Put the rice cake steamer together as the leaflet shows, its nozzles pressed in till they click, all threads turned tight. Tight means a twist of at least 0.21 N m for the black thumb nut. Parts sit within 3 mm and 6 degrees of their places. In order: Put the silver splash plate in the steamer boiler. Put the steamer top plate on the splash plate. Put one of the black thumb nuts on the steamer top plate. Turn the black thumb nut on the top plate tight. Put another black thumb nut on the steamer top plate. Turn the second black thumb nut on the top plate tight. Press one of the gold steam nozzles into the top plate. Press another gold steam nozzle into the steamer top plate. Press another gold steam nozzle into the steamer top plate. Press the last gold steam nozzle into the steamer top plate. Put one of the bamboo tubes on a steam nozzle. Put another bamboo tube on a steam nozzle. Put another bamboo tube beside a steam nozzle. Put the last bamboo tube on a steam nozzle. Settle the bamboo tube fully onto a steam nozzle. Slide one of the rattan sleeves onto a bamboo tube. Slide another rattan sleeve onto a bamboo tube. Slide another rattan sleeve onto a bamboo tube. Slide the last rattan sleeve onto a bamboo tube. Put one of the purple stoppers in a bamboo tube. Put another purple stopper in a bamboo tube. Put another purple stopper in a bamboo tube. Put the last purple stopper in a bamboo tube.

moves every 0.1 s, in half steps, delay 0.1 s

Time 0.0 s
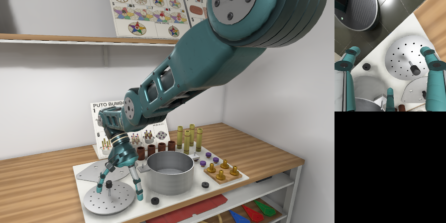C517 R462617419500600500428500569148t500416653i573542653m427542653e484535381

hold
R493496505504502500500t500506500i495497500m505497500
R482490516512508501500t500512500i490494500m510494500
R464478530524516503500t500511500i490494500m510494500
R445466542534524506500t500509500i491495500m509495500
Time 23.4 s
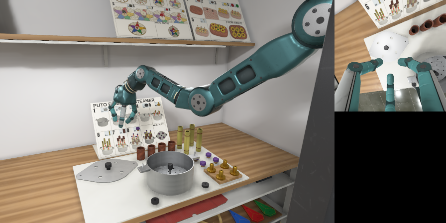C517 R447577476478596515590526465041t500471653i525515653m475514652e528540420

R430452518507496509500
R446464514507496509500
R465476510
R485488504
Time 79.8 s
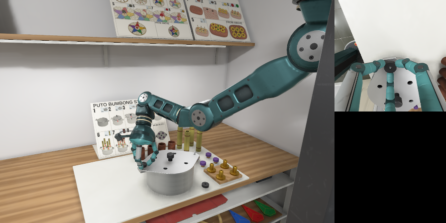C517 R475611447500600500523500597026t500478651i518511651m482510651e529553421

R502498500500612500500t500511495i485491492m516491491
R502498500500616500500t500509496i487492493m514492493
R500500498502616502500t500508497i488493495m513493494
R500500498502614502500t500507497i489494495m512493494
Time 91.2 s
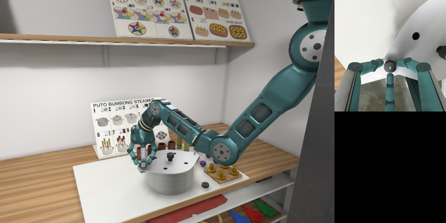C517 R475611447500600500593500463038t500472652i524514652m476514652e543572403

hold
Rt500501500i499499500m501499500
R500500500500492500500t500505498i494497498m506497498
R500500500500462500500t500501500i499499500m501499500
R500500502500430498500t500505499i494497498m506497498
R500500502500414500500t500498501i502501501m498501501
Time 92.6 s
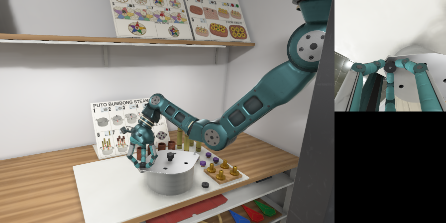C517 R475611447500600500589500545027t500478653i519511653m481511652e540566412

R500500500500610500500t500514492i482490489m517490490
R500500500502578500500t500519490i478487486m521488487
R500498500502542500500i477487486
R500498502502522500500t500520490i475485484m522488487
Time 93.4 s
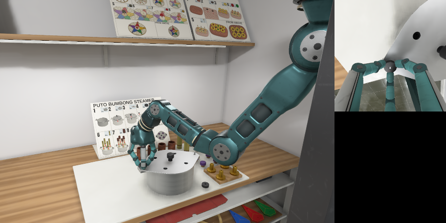C517 R475612446500600500593500463023t500479652i518510652m484509650e543572403

hold
Rt500511495i486492493m511493494
Rt500501500i499500500m501500500
Rt500499500i501500500m499500500
Rt500498500i501501500m499501500
Rt500498499i501501499m499501499
Rt500498499i502501499m499501499
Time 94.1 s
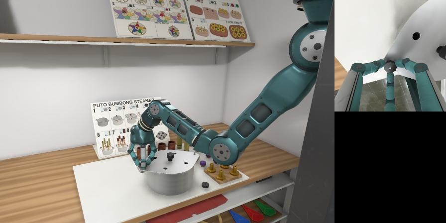C517 R475611447500600500593500463028t500477652i520511652m481511651e543572403

Rt500497500i503502500m498501499
hold
hold
Rt500499500m498501501
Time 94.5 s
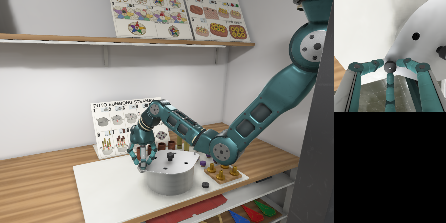C517 R475611447500600500593500463034t500474652i523513652m479512650e543572403

Rt500498500i501501500m498501501
Rm497502502
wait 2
R500498500i501501500
R500490500e502490500
R500474500e502474500
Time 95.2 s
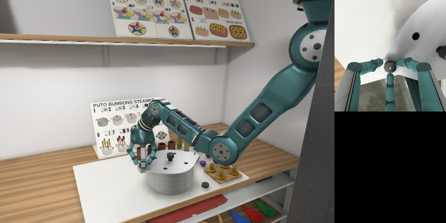C517 R475611447500600500593500463039t500472652i524514652m476514652e543572403

R500458500e500462500
R502450500e500458500
R500450500e500458500
R500456500e500460500
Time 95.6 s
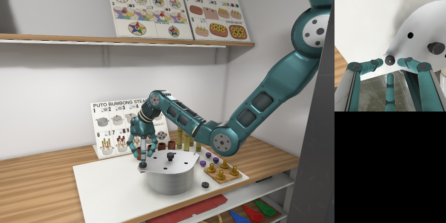C517 R475602447500600500593500463039t500472652i525514652m476514652e543565403

R500468500e502462498
R500484500e504472498
hold
hold
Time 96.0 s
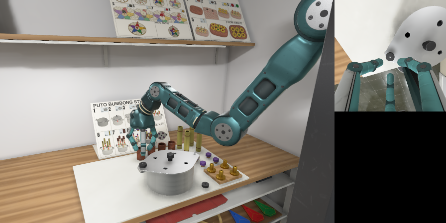C517 R475596447500600500593500463039t500472652i525514652m476514652e543556403

hold
hold
R516498500500492502500t500499500m499501500
R534496500501482506500
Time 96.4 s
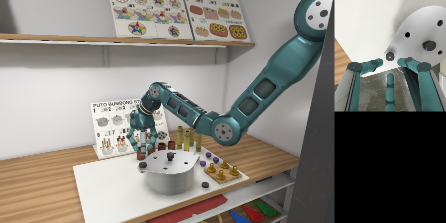C517 R476596447500600500593500464039t500472652i525514652m476514652e543557403

R560496501501468508500
R582496505499456510500i501501500
R593502518497450506500
R593510530494450501500
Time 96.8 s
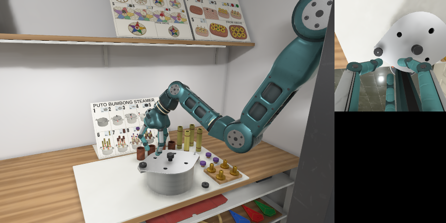C517 R490595447494600500599506489041t500471652i525514652m475514652e553561402

R593516536492458499500
R593518536490470499500
R598516527490482503500
R603512517491490509500
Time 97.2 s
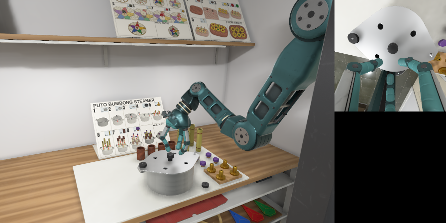C517 R510599454494600492598508517041t500471652i526515652m475514652e561562406

R602514509493492509500
R596518506493492509500
R576532502497484506500
R553546498502472500500
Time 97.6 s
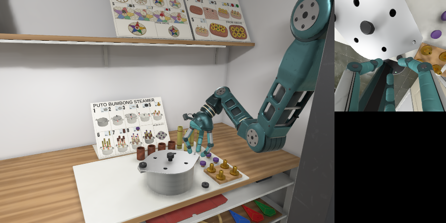C517 R531602456486598487596517523042t500471652i526515652m475514652e571564406

R531558491505460494500
R517564488509456493500
R511566487509456493500
R511560487509460493500
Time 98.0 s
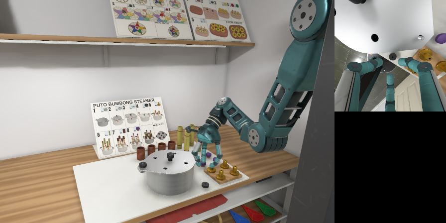C517 R538615454493599488585512551042t500471652i526515652m475514652e573564406

R509544491506470497500
R507530495504482498500
R502514498502492498500
hold
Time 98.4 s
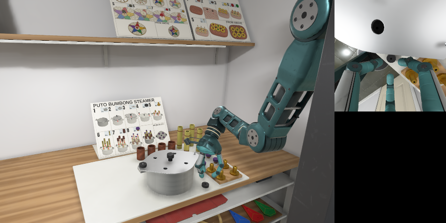C517 R540624452497600491574508567042t500471652i526515652m475514652e572564406

R500500500
hold
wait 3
R500510500
R498522500
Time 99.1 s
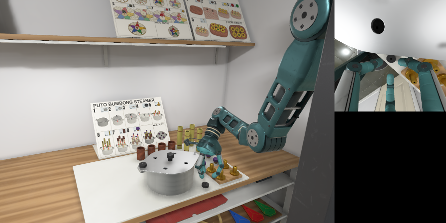C517 R540624452498600491574508567042t500471652i526515652m475514652e572564406

R498538500
R498550500
R500544500
R500530500
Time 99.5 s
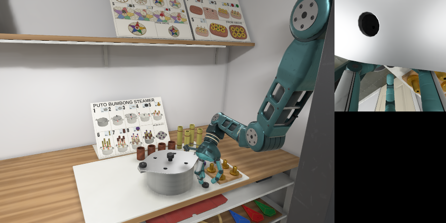C517 R540632452498600491574508567042t500471652i526515652m475514652e571563407

R500514500
hold
hold
Rt500504501i497498501m504498500
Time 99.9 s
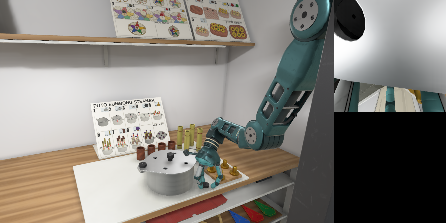C517 R540636452498600491574508567041t500471652i526515652m475514652e571563408

hold
Rt500504500i496498500m504498500
Rt500505500i495497500m504497500
Rt500502500i498499500m501499500
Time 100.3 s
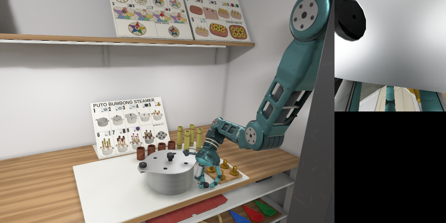C517 R540636452497600492574508567034t500475653i522513653m479512652e571563407

Rt500507498i492495497m508495497
Rt500514494i483490491m517490491
Rt500512495i486492493m515492493
R500492500m513493494
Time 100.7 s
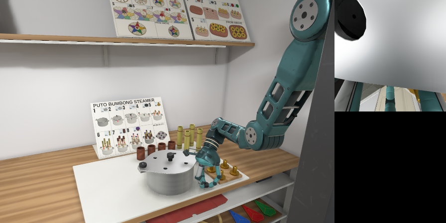C517 R540636452498600491574508567024t500480652i518510651m483510651e571563407

R500478500500502500500i488493495m512493494
R502456500500506500500t500509496i489494495m511493495
R502432500500512500500
R502418502500518500500m511494495
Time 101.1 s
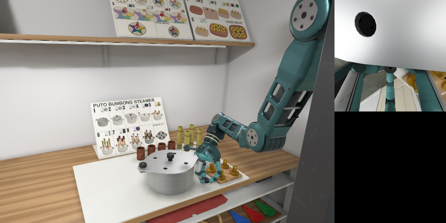C517 R540629452497600492576507565024t500480652i518510652m483510651e572564406

R499412508500524500500t500508497i490494495
R494416521498528500500m510494495
R486424537498530500500
R476438556500530500500i491495496
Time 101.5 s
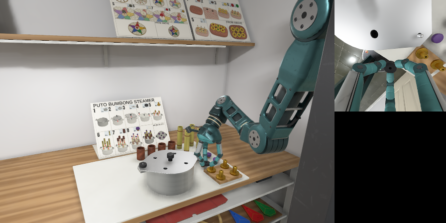C517 R539611455496600492587508549024t500480652i518510651m482510652e573564404

R468456569500530500500t500507497m509495496
R466476571498528500500
R469492565500522500500i492495496
R476504550502516500500
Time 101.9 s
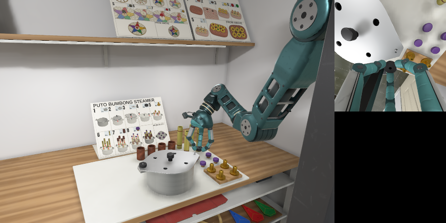C517 R532603470494600493595508530024t500480652i518510652m482510652e569559415

R487510527
R495510511502504500500
hold
hold
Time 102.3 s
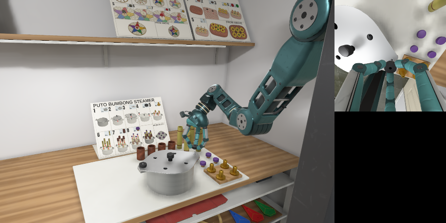C517 R530605476494600494597507524024t500480652i518510652m482510652e567556420

hold
hold
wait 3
R502502498
R502506498
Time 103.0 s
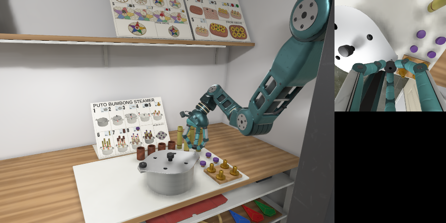C517 R530604476494600494597507524024t500480652i518510652m482510652e568557420

R500510498
R500514500
R500514500
R500512500
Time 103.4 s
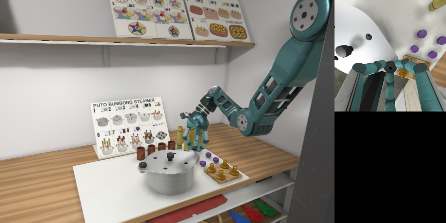C517 R530607475494600494597507524024t500480652i518510652m482510652e568557420

R500512500
R500512500
R500512500
R500510500
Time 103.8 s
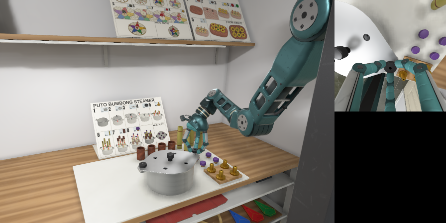C517 R530609475494600494597507524024t500480652i518510652m482510652e568557419

R500506500
hold
hold
R498500500507498495500t500504499i496498499m505497498
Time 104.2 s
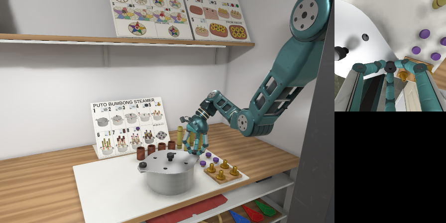C517 R530611475494600494597507524024t500480652i518510651m482510652e568557419

R498500500511492489500t500501500i499500500m501500500
R498502500509466491500t500499500i501500500m499500500
R500502502504438496500t500498500i501501500m499501500
R500502502500424500500t500497500i502501500m498501500
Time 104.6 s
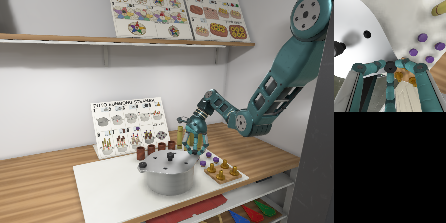C517 R530611475500600500591500541027t500478652i519511652m481511652e566557419

R500500502498426500500t500502499i498499499m502499499
R500498500500456500500t500501500i500500501m500500501
R500498500500494500500t500503499i497498499m504498499
R500500500500548500500t500506497i493496497m508495496
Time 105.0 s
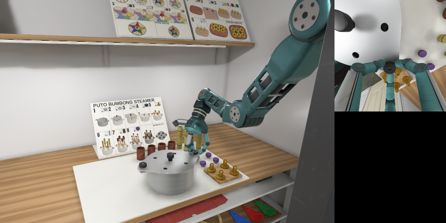C517 R530611475500600500567500574028t500477652i519511652m480511653e563552426

R500500500500592500500t500504498i495497498m506497497
R500500500500612500500t500502500i499499500m503498499
R500500500500616500500t500502500m503498499
R500498498500614500500t500504499i498498499m504497498
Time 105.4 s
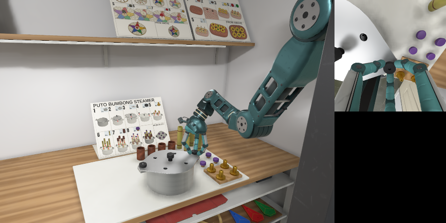C517 R530611476500600499599500516026t500478652i517510651m481511652e566558418

R498500498502614500500
R498500500502614500500m505497498
R498500500502608500500t500503499m503498499
R498500500502566500500t500501500i499499500m501499500
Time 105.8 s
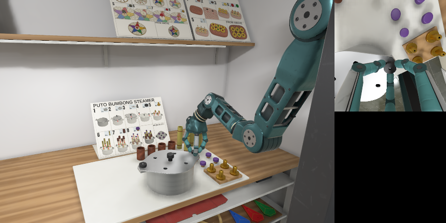C517 R530611475500600499577500436026t500479652i518510652m481511652e568564405

R498500500502514500500t500499500i501500500m499500500
R500500500500454500500t500498500m499501500
R500502500498408498500t500497500i501501500m498501500
R500502502500388500500t500497500i502501500m497502500
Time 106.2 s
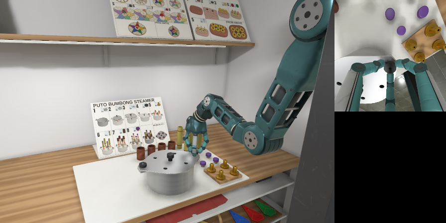C517 R530611475500600500580500440029t500477652i519511652m480511652e568564403

R500500502500386502500
R500498502500384500500i502501500
R500498500498384500500t500499500i502501500
R500500500498386500500
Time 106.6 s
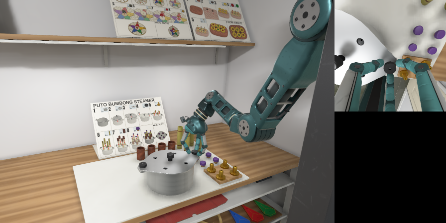C517 R530611475500600501597500522034t500474652i521512652m478513652e567559415

R500500500498394500500t500503500i498499500m502499500
R500500500498434500500t500503499i497498499m503498499
R500498500498486500500t500509496i489494495m511494495
R502500500500546498500t500500501i500500501m501500500
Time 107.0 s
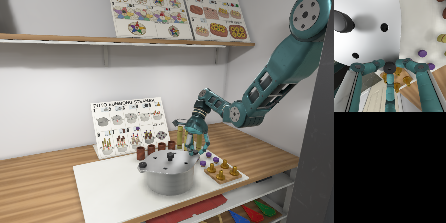C517 R530611475500600500567500574030t500477652i520511652m479512652e563552426

R502500500500592498500t500505499i494497498m507496498
R500498498500612500500t500510496i490494495m512493494
R500500498502616502500t500514494i485491492m515491492
R500500500502616500500t500512495i487492493m513492493
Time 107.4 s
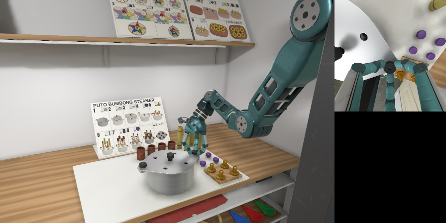C517 R530611475501600499599500516025t500479652i517510651m482510651e566558418

R498498500500614500500t500510495i489493494m511493494
R498498500502614500500t500509496i490494495m510494495
R498498500502608500500t500508497i491495496m509495496
R498498500502566500500t500507497i492495496
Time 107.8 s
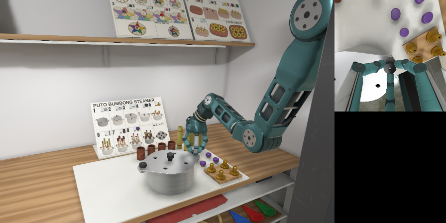C517 R530611475500600499577499436024t500479651i517510651m482510651e568564405

R498498502502524500500
Ri492495496m508495496
Rt500506497i493495496
Rt500505498i494496497m506497497
R498498502500498500500t500502499i498499499m502499499
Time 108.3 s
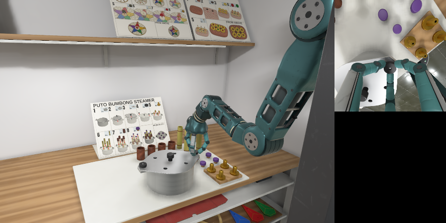C517 R530611475500600500562500422025t500479651i517510651m482511651e568564402

R498498502500488500500t500499500i501500500m499500500
R500500500500448500500
R500500500498408498500t500498500i501501500m499501500
R500500500498388498500t500498500
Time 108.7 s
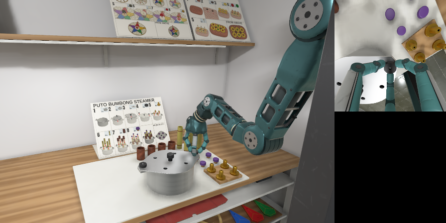C517 R530611475500600500580500440028t500478652i519511651m481511651e568564403

R500500502500384502500
R500500502498384502500
R500500500498384500500t500499500i502501500m499500500
R500500500498386500500
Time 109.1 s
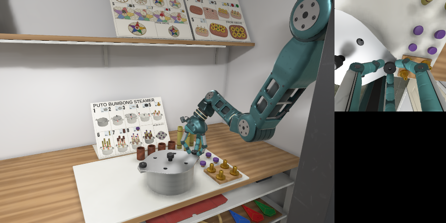C517 R530611476500600501597499522030t500476651i519511651m479512651e567559415

R500500498498394500500t500501501i500500501m500500501
R500498498498434500500t500501500i498499500m502499500
R500498498498486500500t500507497i490494496m510494496
R502500498498546500500t500501500i499500500m501500500
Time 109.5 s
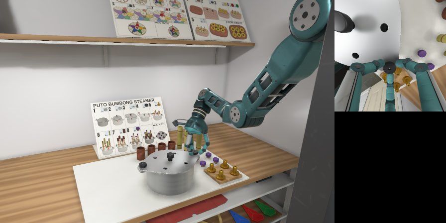C517 R530611475500600500567500574030t500477652i520511652m480512652e563552426

R502500500500592500500t500502500i498499500m504498499
R500500498500612500500t500506498i494496497m509495496
R500500498500614500500t500512495i487492493m514492493
R500500500500614500500i486492493m514492493
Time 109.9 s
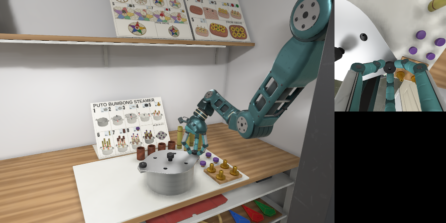C517 R530611475500600500599500516025t500478652i517510651m482511651e567558417

R498500500500616500500t500512495i486492493m514492493
R498500498502616500500t500511496i488493494m513492494
R498498500502608500500t500508497i491495496m510494496
R498498500502566500500t500502499i497498499m503498499
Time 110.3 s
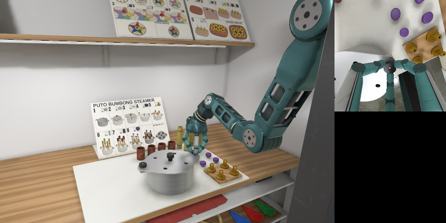C517 R530611475500600499576500435024t500479651i517510651m482510651e568564405

R498500502502514500500t500499500i500500499m499500500
R498500502500454498500t500498500i501500500m499501500
R500500500500406498500t500498500i501501500m498501500
R500500502500386500500
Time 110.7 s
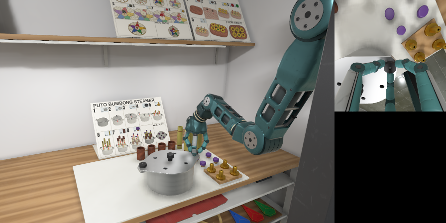C517 R530611475500600500580500440028t500477652i519511651m481511652e568564404

R500502502500384500500i500500499
R500500502500384500500
R500500500498384500500
R500500500498386500500i501500500
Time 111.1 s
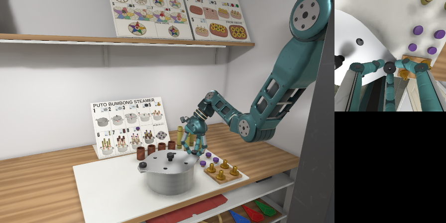C517 R530611476500600501598499522030t500476652i519511651m479512652e567559414

R500498500498392500500t500501501i501501502m501499501
R500498500498434500500t500501500i500500501m502499499
R500498500498486500500t500508497i491495496m511494495
R500500498498546500500t500513494i484491492m517490491
